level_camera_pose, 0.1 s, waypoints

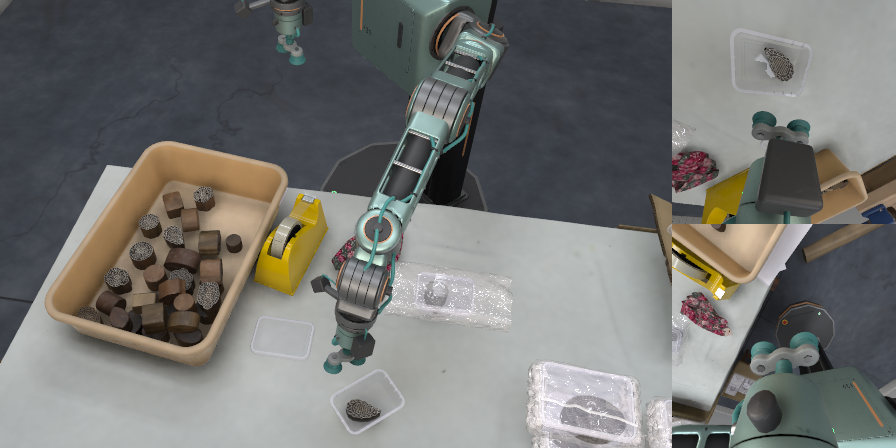R -91 790 1067, 0 100 0, -58 0 81, 40. L 15 1020 507, -14 96 -24, -86 -24 -44, 40. Camera 1115, 0 78 62, 100 0 0
R477698517500600500442500581040 L504755377486596476414476456040

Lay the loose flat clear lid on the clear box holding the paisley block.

R477697517500600500442500581040 L497756383483596477408477470040
